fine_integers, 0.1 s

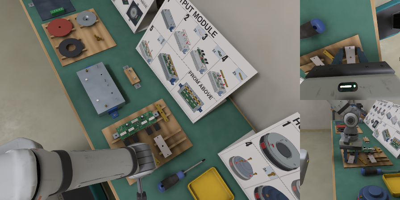R 442 -104 874, 1 0 -100, -96 28 -1, 44. Camera 389 -139 1581, 29 29 -91, 85 -51 11
44179,-10428,87380,-18823,25124,-104,4360

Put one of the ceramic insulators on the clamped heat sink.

44177,-10423,87360,-18822,25126,-102,360
